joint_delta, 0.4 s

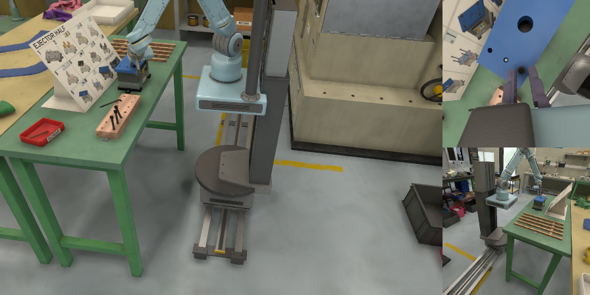R joints -53 29 -21 123 -58 44 115, 466 154 954, 37 -47 -80, -79 -61 -1, 19. Torso joints 514. Base. Camera 17 1475 1597, 2 -78 -63, -100 -7 4

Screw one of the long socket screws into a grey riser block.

R609449581526569396325500 B500500500
